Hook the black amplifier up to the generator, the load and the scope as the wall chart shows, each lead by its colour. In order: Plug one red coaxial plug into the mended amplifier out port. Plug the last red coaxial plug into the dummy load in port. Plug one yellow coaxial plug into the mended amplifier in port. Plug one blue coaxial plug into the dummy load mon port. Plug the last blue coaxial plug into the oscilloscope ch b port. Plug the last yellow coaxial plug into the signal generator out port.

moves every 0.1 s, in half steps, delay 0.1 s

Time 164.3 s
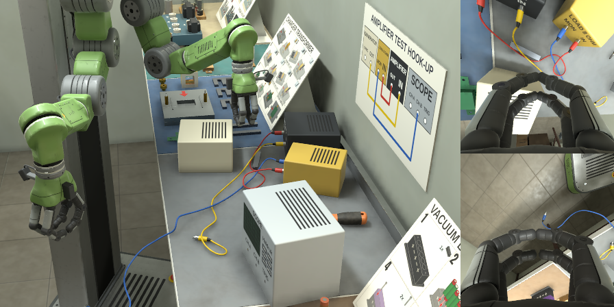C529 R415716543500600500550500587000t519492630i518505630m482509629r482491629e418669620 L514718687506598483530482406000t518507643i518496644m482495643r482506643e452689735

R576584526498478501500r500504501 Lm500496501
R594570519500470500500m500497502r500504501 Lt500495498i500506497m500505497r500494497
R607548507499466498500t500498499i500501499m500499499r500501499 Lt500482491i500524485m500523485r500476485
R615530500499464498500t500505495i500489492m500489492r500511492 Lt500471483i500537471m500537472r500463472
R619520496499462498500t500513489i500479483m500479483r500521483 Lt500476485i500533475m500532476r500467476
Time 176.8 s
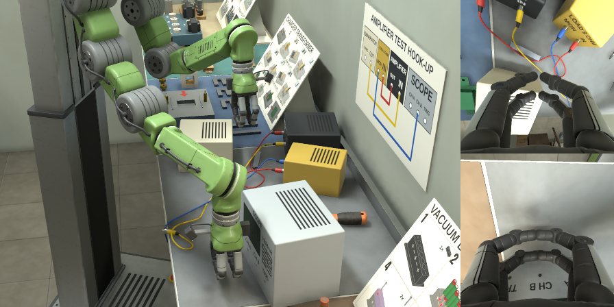C529 R501746551500600500479500598000t518493628i518504627m482506628r482495627e451670608 L514718687506598483530483406000t518508643i518496644m482494643r482507643e452689736

Rm500503501 Lt500478487i500530477m500531478r500469478
Rt501500500i500500499m500500499r500500499 Lt500485491i500522485m500522486r500478486
Rt500509494i500488491m500487491r500512491 Lt500492496i500513493m500513493r500487493
Rt500516489i500478482m500478483r500522483 Lt500499499i500504498m500504498r500496498
Rt500516489i500479483m500478483r500521483 Lt500505502i500496502m500496502r500504502
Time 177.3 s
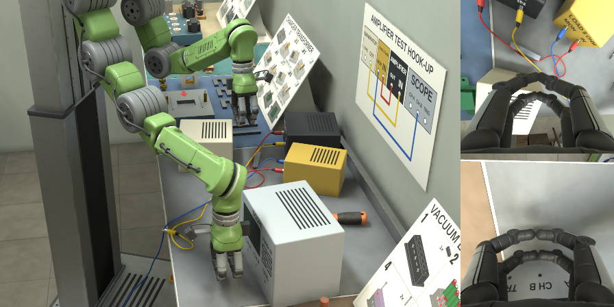C529 R501746551500600500479500598000t519493627i518504627m482507627r482495626e451670608 L514718687506598483530483406000t518507643i518496643m482495642r482506643e452689736

Rt500510493i500484488m500484489r500516489 Li500496502m500496502r500504502
Rt500505497i500489493m500489494r500511494 Lt500503501
Rt500501499i500495497m500495498r500505498 Lt500491496i500512494m500512494r500488494
Rt500497501i500501501m500501501r500499501 Lt500478488i500529480m500529481r500471481
Rt500496502i500504502m500503502r500497502 Lt500471482i500538470m500537471r500463471
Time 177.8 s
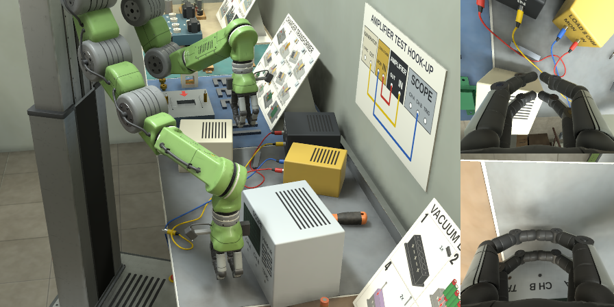C529 R501746551500600500479500598000t519493627i518504627m482507627r482495627e451670608 L514718687506598483530483406000t518508643i518496644m482495643r482506643e452689736

Rr500497502 Lt500478486i500531477m500530478r500470478
Rt499500500i500501500m500500499r500500499 Lt500485492i500522486m500521487r500478487
Rt500509495i500487492m500487492r500512492 Lt500493496i500514493m500512494r500487494
Rt500516489i500477483m500478483r500522483 Lt500500499i500504498m500503499r500497499
Rt500516488i500477481m500477482r500522482 Lt500505501i500496502m500495502r500505502
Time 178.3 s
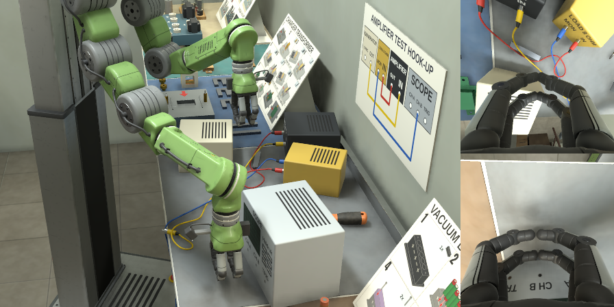C529 R501746551500600500479500598000t518493627i518504627m482506627r482495627e451670608 L514718687506598483530483406000t518507643i518496643m482495642r482506642e452689736

Rt500511492i500483487m500483487r500517487
Rt500507495i500488491m500488492r500512492 Lt500503501
Rt500503498i500494496m500493496r500507496 Lt500489495i500515492m500515492r500485492
Rt500498501i500501500m500499500r500501500 Lt500477487i500531478m500531479r500468479
Rt500496502i500504502m500503502r500497502 Lt500472483i500537471m500537472r500463472
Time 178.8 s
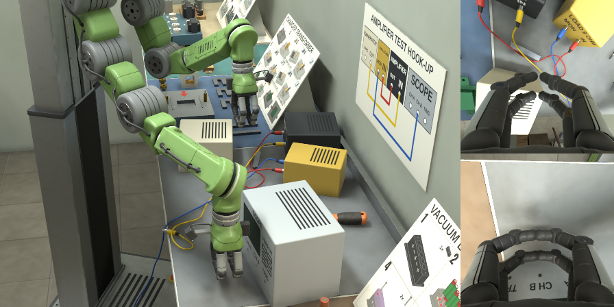C529 R501746551500600500479500598000t518493627i518504627m482506627r482495627e451670608 L514718687506598483530483406000t518508643i518496643m482495642r482506642e452689736

Rt500496502i500504502m500503502r500496502 Lt500480488i500528480m500528481r500472481
Rt500498501 Lt500487493i500520488m500519489r500481489
Rt500507496i500491494m500491494r500509494 Lt500494497i500511494m500510495r500489495
Rt500515490i500480485m500480485r500520485 Lt500501500i500502500m500501500r500499500
Rt500518487i500476480m500476480r500525480 Lt500506502i500495503m500495503r500505503
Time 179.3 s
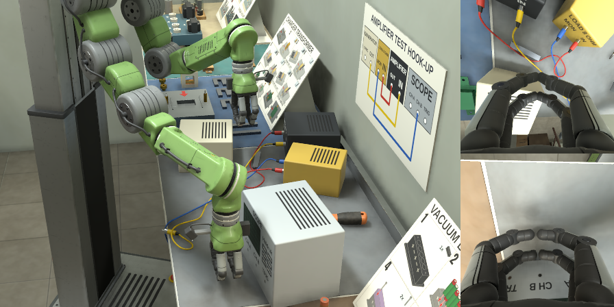C529 R501746551500600500479500598000t518492627i518505627m482507627r482494627e451670608 L514718687506598483530483406000t518507643i518496643m482495642r482506642e452689736

Rt500513492i500481486m500481486r500519486 Lm500496502
Rt500508495i500486491m500486491r500514491 Li500497501
Rt500504498i500491495m500491495r500509495 Lt500489495i500516491m500515492r500484492
Rt500499500i500497499m500497499r500503499 Lt500476486i500532477m500532478r500468478
Rt500496502i500503502m500503502r500497502 Lt500471482i500537470m500537471r500463470
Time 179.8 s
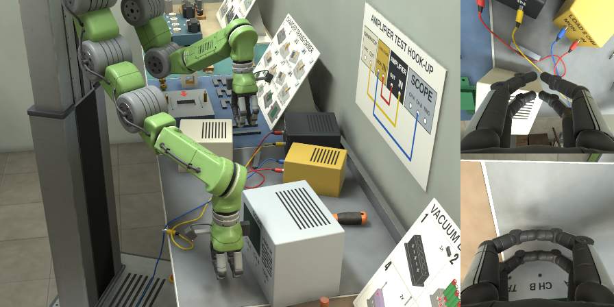C529 R501746551500600500479500598000t519494627i518504627m482506627r482495627e451670608 L514718687506598483530483406000t518508643i518497643m482495643r482506643e452689736

Rt500496502 Lt500477486i500531476m500531477r500468476
Lt500484490i500523484m500523485r500477484
Rt500504497i500494496m500494496r500506496 Lt500490495i500515492m500515492r500485492
Rt500513492i500483488m500483488r500517488 Lt500497498i500506497m500505497r500494497
Rt500518487i500476480m500475480r500524480 Lt500504501i500496502m500496502r500504502
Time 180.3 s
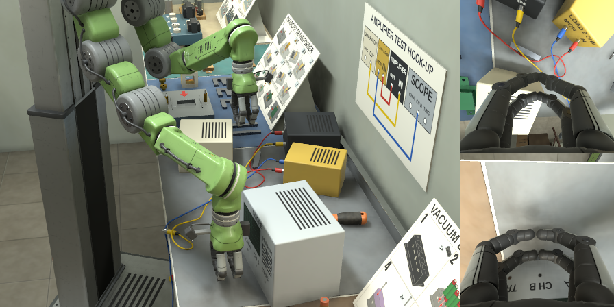C529 R501746551500600500479500598000t519491628i518505627m482507628r482494627e451670608 L514718687506598483530483406000t518507642i518496643m482496642r482506642e452689736

Rt500514491i500480485m500479485r500520485 Lt500505502i500495503m500495503r500504503
Rt500509494i500485489m500484490r500515490 Lr500504502
Rt500505497i500490494m500490494r500510494 Lt500492497i500511495m500511495r500488495
Rt500501499i500496498m500496498r500504498 Lt500478488i500529480m500529481r500471481
Rt500496501i500503501m500502501r500498501 Lt500471481i500538468m500538470r500462470
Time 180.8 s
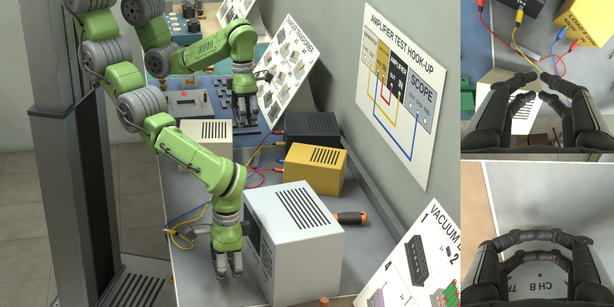C529 R501746551500600500479500598000t519493627i518504627m482506627r482495627e451670608 L514718687506598483530483406000t518508643i518496644m482494643r482506643e452689736

Rt500496502i500504502m500503502r500497502 Lt500479487i500529478m500530479r500470479
Rm500503501 Lt500486492i500521487m500521487r500479487
Rt500502500i500498499m500498499r500502499 Lt500493496i500512494m500512494r500488494
Rt500511493i500485490m500486490r500514490 Lt500499500i500502499m500503499r500497499
Rt500518488i500476481m500477482r500523482 Lt500505502i500496503m500496503r500504503
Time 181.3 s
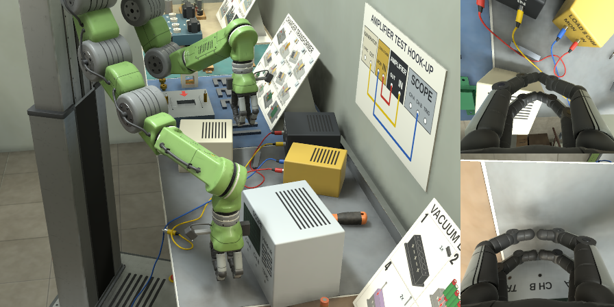C529 R501746551500600500479500598000t519491629i518506628m482508628r482493628e451670608 L514718687506598483530483406000t518507642i518496643m482495642r482506642e452689736

Rr500522483 Li500496502m500496502r500504502
Rt499510493i500484488m500484488r500516488
Rt499506496i500489493m500489493r500511493 Lt500491496i500512494m500512494r500488494
Rt499502499i500495497m500495497r500505497 Lt500478488i500529480m500529481r500471481
Rt500497501i500501501m500501501r500499501 Lt500471482i500538470m500537471r500462471
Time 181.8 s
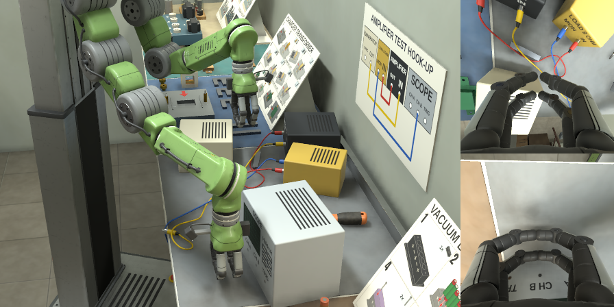C529 R501746551500600500479500598000t518494627i518504627m482506627r482495627e451670608 L514718687506598483530483406000t518508643i518496644m482495643r482507643e452689736

Rt500496502i500503502m500503502r500496502 Lt500478487i500530477m500530478r500470478
Lt500485492i500522486m500521487r500478487
Rt501500500i500500499m500499500r500500499 Lt500492495i500513492m500512493r500487493
Rt500509494i500488491m500487491r500513491 Lt500499499i500504499m500503499r500497499
Rt500516488i500478482m500478482r500522482 Lt500505501i500496502m500495502r500505502
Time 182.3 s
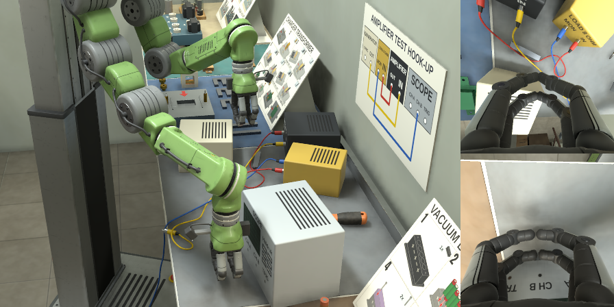C529 R501746551500600500479500598000t519490629i518506628m482508629r482493628e451670608 L514718687506598483530483406000t518507643i518496643m482495642r482506643e452689736

Rt500516489i500479483m500478482r500522483
Rt500510494i500484489m500484489r500516489 Lt500503501
Rt500506497i500489494m500489494r500511494 Lt500492497i500512494m500512495r500488494
Rt500501499i500495497m500495497r500505497 Lt500479489i500529481m500529482r500471482
Rt500497501i500501501m500501501r500499501 Lt500471482i500538470m500538471r500462471
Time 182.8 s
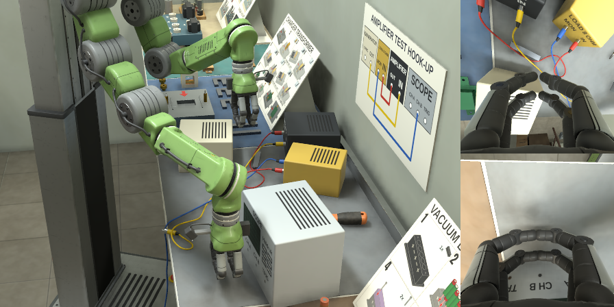C529 R501746551500600500479500598000t518493627i518504627m482506627r482495627e451670608 L514718687506598483530483406000t518508643i518496643m482495643r482507643e452689736

Rt500496502i500504502m500503502r500497502 Lt500478487i500530478m500530479r500469479
Rr500497502 Lt500485492i500522486m500522487r500478487
Rt500500499i500501500m500500499r500501500 Lt500492495i500513492m500513493r500487493
Rt500509494i500487491m500487491r500512491 Lt500499499i500504499m500504499r500496499
Rt500516489i500478482m500478483r500522483 Lt500505501i500496502m500496502r500504502
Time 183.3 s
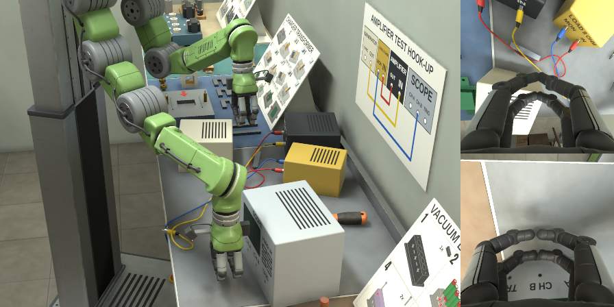C529 R501746551500600500479500598001t518490628i518507629m482508628r482493628e451670608 L514718687506598483530483406000t518507643i518496643m482495642r482506642e452689736

Rt500516489i500477481m500477482r500522481 Li500496502m500496502r500504502
Rt500512493i500482487m500481486r500519486 Lt500503501
Rt500507495i500487491m500487491r500513491 Lt500491497i500512494m500512494r500488494
Rt500503498i500493495m500492496r500508496 Lt500479489i500529481m500529481r500471482
Rt500499500i500499499m500498499r500502499 Lt500471482i500538470m500537470r500462471
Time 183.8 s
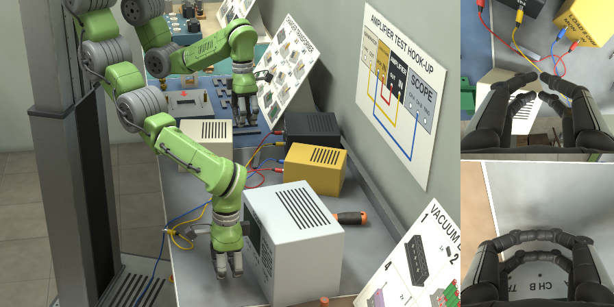C529 R501746551500600500479500598000t518494627i518504627m482506627r482495627e451670608 L514718687506598483530483406000t518508643i518496644m482495643r482507643e452689736

Rt500496502i500504502m500504502r500496502 Lt500478486i500530477m500530478r500470478
Rt500496502i500504502 Lt500485491i500522485m500521486r500478486
Lt500492496i500514493m500512493r500487493
Rt500506497i500492495m500492495r500508495 Lt500499500i500504499m500503499r500497499
Rt500514491i500481486m500481486r500519486 Lt500505501i500496502m500495502r500505502
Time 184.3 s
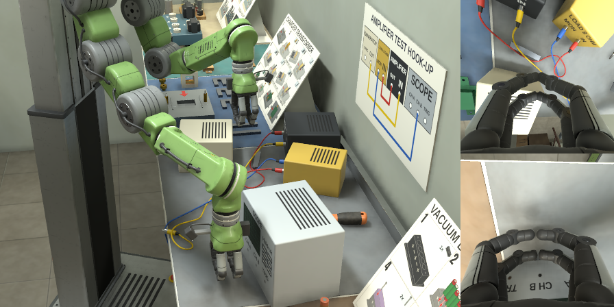C529 R501746551500600500479500598003t518489629i518508629m482510629r482492628e451670608 L514718687506598483530483406000t518507643i518496643m482495642r482505642e452689736

Rt500518487i500475480m500475480r500525480 Lt500504501i500496502r500505502
Rt500514491i500480485m500479485r500520485
Rt500509494i500485489m500484490r500515490 Lt500493497i500510495m500510495r500490495
Rt500505497i500490493m500490494r500510494 Lt500480490i500528482m500528483r500472483
Rt500501499i500496497m500496498r500504498 Lt500471482i500538469m500539471r500461471
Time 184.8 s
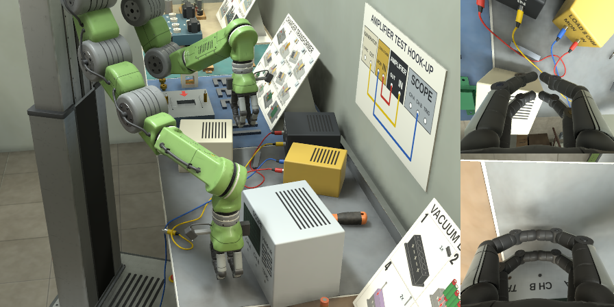C529 R501746551500600500479500598000t518494627i518504627m482506627r482495627e451670608 L514718687506598483530483406000t518508643i518496644m482494643r482507643e452689736

Rt500497501i500502501m500502501r500498501 Lt500477486i500531476m500531478r500469478
Rt500496502i500504502m500503502r500497502 Lt500485491i500523485m500523486r500477486
Rr500497502 Lt500492495i500515492m500514493r500486493
Rt500502499i500497498m500496498r500504498 Lt500499499i500505498m500505499r500495499
Rt500511493i500485489m500484489r500515489 Lt500505501i500496502m500496502r500504502
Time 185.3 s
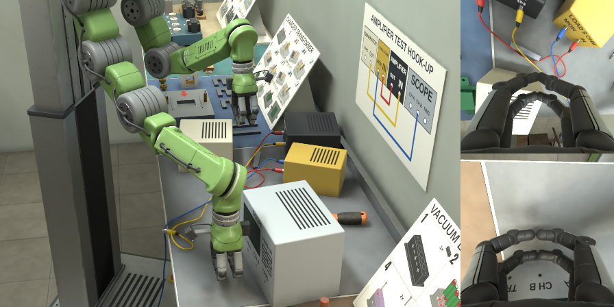C529 R501746551500600500479500598002t518490629i518507629m482509629r482493629e451670608 L514718687506598483530483406000t518507643i518496643m482495642r482506642e452689736

Rt500518487i500476480m500476480r500524480 Lt500504501m500496502r500504502
Rt500515489i500479483m500478482r500522482 Lt500503501
Rt500510494i500484488m500483488r500517488 Lt500494498i500508496m500508496r500492496
Rt500505496i500489492m500489492r500511492 Lt500481491i500526484m500526484r500474484
Rt500501499i500494497m500494497r500506497 Lt500471482i500538469m500538470r500461470
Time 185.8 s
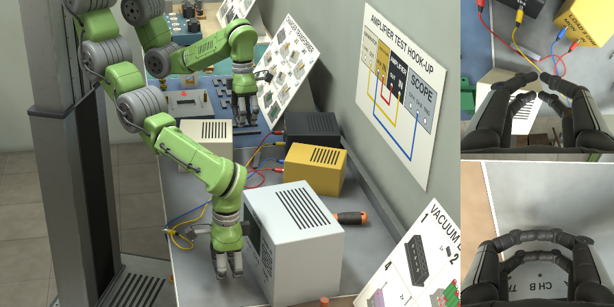C529 R501746551500600500479500598000t519494627i518504627m482506627r482495627e451670608 L514718687506598483530483406000t518509643i518496644m482494643r482507643e452689736

Rt500497501i500501500m500501500r500500501 Lt500476486i500532476m500532477r500468477
Rt500495502i500504502m500504502r500496502 Lt500484491i500524484m500524485r500476485
Lt500491495i500515491m500515492r500485492
Rt500498501m500502501 Lt500498498i500506497m500506497r500494497
Rt500508496i500490494m500489493r500510493 Lt500505501i500496502m500496502r500504502
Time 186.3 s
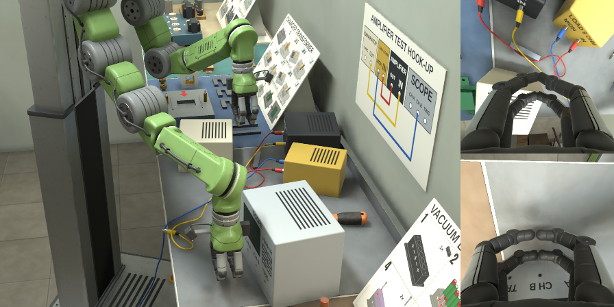C529 R501746551500600500479500598003t519489629i518507628m482510629r482492629e451670608 L514718687506598483530483406000t518507643i518496643m482495643r482506643e452689736

Rt500516490i500479484m500479484r500521484 Li500496502m500496502r500504502
Rt500518488i500476481m500476481r500524481 Lt500503501i500496502
Rt500513492i500481486m500480486r500519486 Lt500494498i500508496m500509496r500492496
Rt500508495i500486490m500485491r500514491 Lt500481490i500526483m500526484r500474484
Rt500504497i500491494m500491495r500509495 Lt500471482i500538469m500538470r500462471
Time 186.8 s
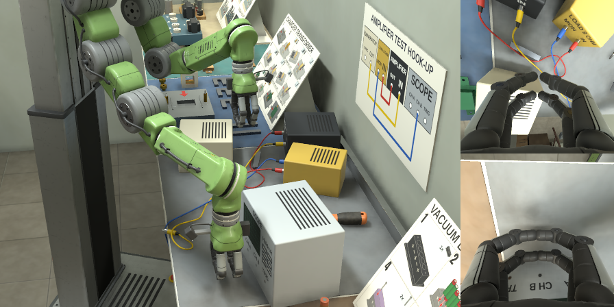C529 R501746551500600500479500598000t519494627i518504627m482506627r482495627e451670608 L514718687506598483530483406000t518509643i518496644m482494643r482507643e452689736

Rt499500500i500497499m500497499r500503499 Lt500477486i500532476m500532476r500467477
Rt500496502i500503502m500503502r500497502 Lt500484491i500524485m500524485r500476485
Rt500496502i500504502 Lt500491495i500515492m500515492r500485492
Lt500498499i500506498m500506498r500494498
Rt500504498i500495497m500495497r500505497 Lt500505502i500496502m500496502r500504502
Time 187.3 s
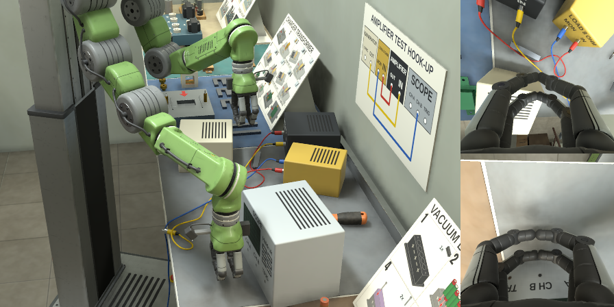C529 R501746551500600500479500598001t519490629i518507629m482509629r482493629e451670608 L514718687506598483530483406000t518507642i518496643m482495643r482506642e452689736

Rt500512493i500484489m500484489r500516489 Lr500504502
Rt500518487i500475480m500475480r500524480 Lm500497501
Rt500514490i500480484m500480484r500520484 Lt500494497i500508496m500509496r500492496
Rt500509494i500485490m500485490r500515490 Lt500481490i500526484m500526484r500474484
Rt499505497i500491494m500491494r500509494 Lt500471482i500538470m500538471r500462471
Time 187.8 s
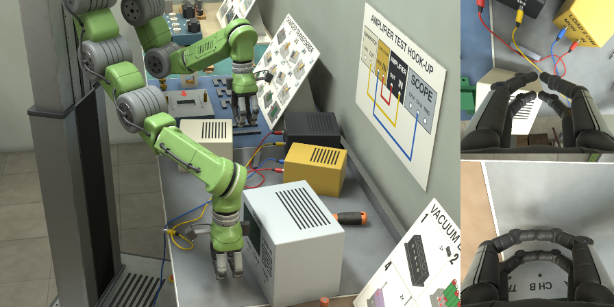C529 R501746551500600500479500598000t519494627i518504627m482506627r482495627e451670608 L514718687506598483530483406000t518508643i518496644m482494643r482507643e452689736

Rt499501499i500497498m500497498r500504498 Lt500475484i500534473m500534473r500465474
Rt500496502i500503502m500503502r500497502 Lt500482489i500526482m500526482r500474483
Rt500496502i500504502 Lt500489494i500518490m500517490r500482490
Lt500496498i500509496m500508496r500491496
Rt500503499i500496498m500496498r500504498e500510500 Lt500503501i500499501m500499501r500501501
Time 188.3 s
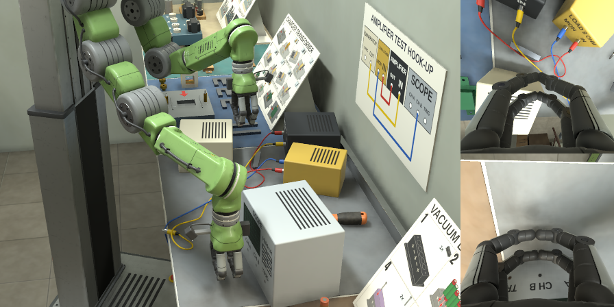C529 R501746551500600500479500598001t519490629i518507629m482509629r482493629e451670608 L514718687506598483530483406000t518506643i518496643m482495643r482505642e452689736

Rt500512493i500484489m500484489r500515489e498520501 Lt500505501i500495502m500496502r500505502e503502497
Rt500518487i500476480m500476480r500524480
R497494505 Lt500497498i500504497m500505497r500495497
R487478525499496498500t500508493i500486488m500485488r500514488 L497500508t500483491i500523485m500523485r500477486
R476462548499492498500t500496500i500502499m500501499r500499499 L496498514t500472483i500537471m500537472r500463472
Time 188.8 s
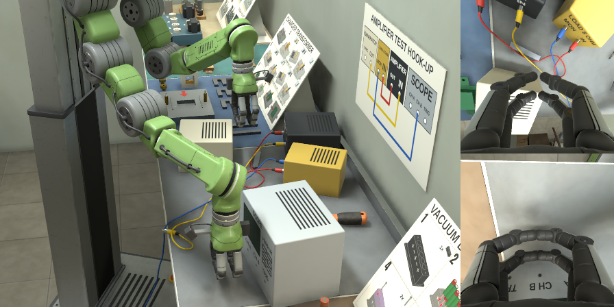C529 R501745552500600500479500598000t518494627i518504627m482506627r482495627e449674611 L514718687506598483530483406000t518509643i518495644m482494643r482507643e452689736

R461466577500484500500t500487503i500515503m500512503r500486503 L496496522t500477486i500532476m500532476r500468476
R450480597501476502500t500486504i500517504m500514504r500485504 L494496529t500484491i500523485m500524485r500476485
R445492604501470502500t500490503i500514504r500488504 L492496536t500491495i500515492m500515492r500485492
R445496604500466500500t500497501i500505502m500505502r500495502 L490496540t500498499i500506498m500506498r500494498
R445500604503464500500t500501500 L492496542t500505502i500496503m500496503r500504503
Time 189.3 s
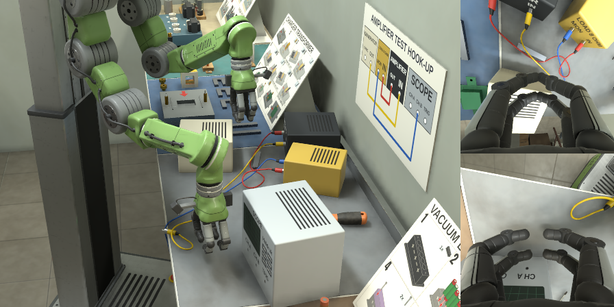C529 R489739574501600499460501591023t518480630i518519630m482519631r482482630e432681632 L513717694506598483530482406000t518507642i518496643m482496642r482506642e448689739

R445502604503464500500t500502500i500499500m500499500r500501500 L493494543t500505502i500495503m500495502r500505502
R445502604501466502500t500502500i500498500e459504541 L492496542t500504501e477486513
R447500603501468502500m500498500e426532565 L490496540t500496498i500506497m500506497r500493497e475482511
R450502597500476500500t500501500r500501500 L492496536t500482491i500525485m500525486r500475486
R452506588500484500500t500501500i500499500r500501500 L492496531t500471483i500538470m500538472r500462472
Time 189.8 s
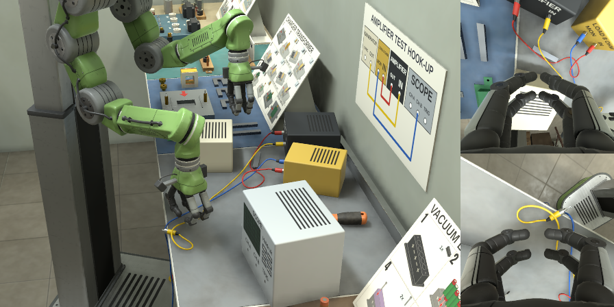C529 R475740602501600499434501575019t518482630i518518631m482518631r482482630e412686650 L511716705505598483530482406000t518509643i518495644m482494643r482507643e442686742

R463510567503492500500 L496496522500500500500t500476486i500532475m500533476r500467476
R474516547i500499500r500501500 L496500514t500484491i500524484m500524484r500475484e491490502
R489510523t500501500i500499500m500499500r500501500 Lt500491495i500516491m500516491r500484491
R495504507 Lt500498498i500507497m500506497r500493497
L500500500t500505502i500497502m500496502r500503502
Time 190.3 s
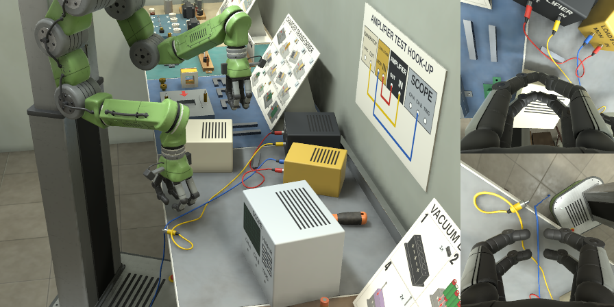C529 R468742615500600500430500571017t518483630i518517631m482517631r482484630e403684655 L510716710505598483530482406000t518507643i518496643m482496642r482506642e440685743

L500498500t500505501i500495502m500495502r500504502
hold
Lt500495498i500506497m500507497r500494497
Lt500481491i500525485m500525485r500476486
Lt500471483i500538471m500538472r500462472
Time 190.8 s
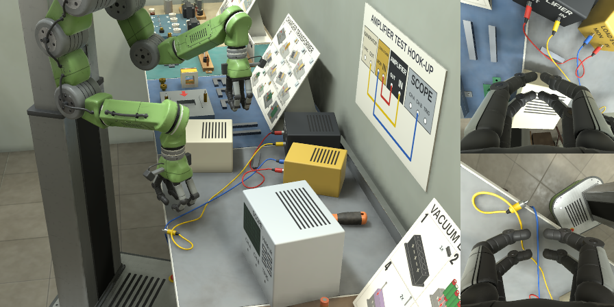C529 R468742615500600500430500571017t518484630i518516631m482516631r482484630e403684655 L510716710505598483530482406000t518509643i518495644m482494643r482507643e440685742

Li500535471m500535472r500464472
Lt500481488i500528479m500528480r500472480
R498502501 Lt500488493i500520487m500520488r500480488
R498524504496500495500 Lt500495497i500511494m500511494r500489494
R497548508492500494500 Lt500502500i500502500m500502500r500499500
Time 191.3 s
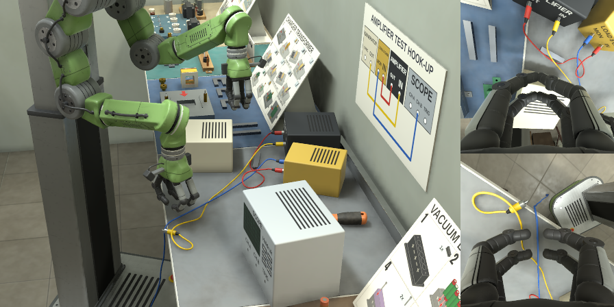C529 R468743615501600500430501571017t518484630i518516631m482516631r482484630e402684656 L510716709505598483530482406000t518506642i518496643m482495642r482505642e440685742

R495552507493500495500 Lt500505501i500496502m500496502r500505502
R497542503 Lt500505501i500495502m500496502
R498530501 Lt500503501
R500520500 Lt500490496i500513493m500513493r500486493
R500512500503500503500 Lt500477488i500531479m500530480r500469480
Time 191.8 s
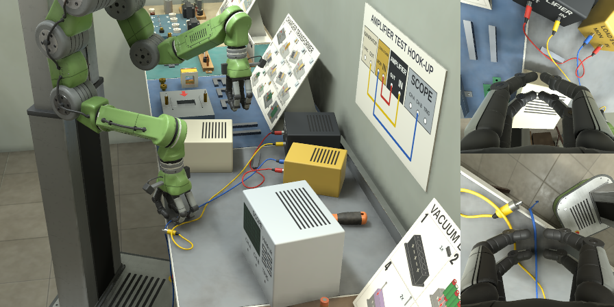C529 R468754616503600496430505571016t518484630i518516631m482516631r482484630e399686657 L510716709505598483530482406004t518512644i518492645m482492644r482510644e440685742

R499506498508500506500 Lt500471482i500538469m500537470r500463471
R499504498t500504500i500495500m500495500r500505500 Lt500479488i500529479m500529479r500471480
Lt500486493i500521487m500521487r500480488
Rt500504500 Lt500493497i500512494m500512494r500489495
Rt500503500i500496500m500495500r500505500 Lt500501500i500503500m500502500r500498500
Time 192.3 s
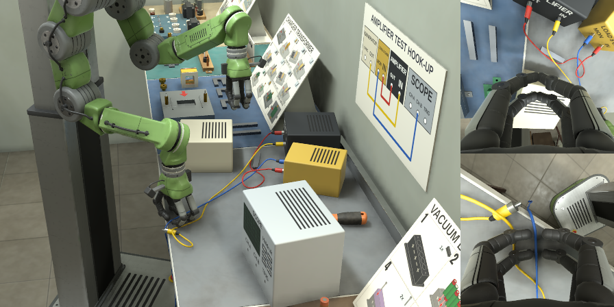C529 R468755616501600500430501571010t518487630i518513630m482512630r482487630e402686656 L510716710505598483530482406000t518506642i518496643m482495642r482505642e440685742

Rt500503500i500496500r500505500 Lt500505502i500496503m500495503r500505503
Ri500496501m500496501 Li500496502
Rt500504501i500496501m500496501r500505501 Lt500503501m500497501
Ri500496500m500495500r500505500 Lt500490495i500513492m500514492r500486492
Rt500504500i500495500m500495500r500505500 Lt500477487i500530479m500531479r500469480
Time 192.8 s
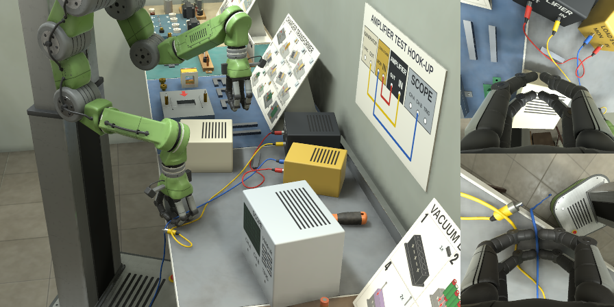C529 R468755616501600500430501571002t518490631i518508631m482509631r482491631e402686656 L510716710505598483530482406003t518511644i518493645m482491645r482510645e440685742

Rt500505499i500494499m500494499r500506499 Lt500471482i500538470m500537471r500463471
Rt500505499m500494499r500506499 Lt500479488i500529479m500529480r500471480
Rt500501499i500498499m500498499r500503499 Lt500486492i500521486m500520487r500479487
Rt500504497i500493496m500493496r500508496 Lt500493496i500513494m500511494r500488494
Rt500507494i500488492m500488492r500512492 Lt500500499i500503499m500502499r500498499
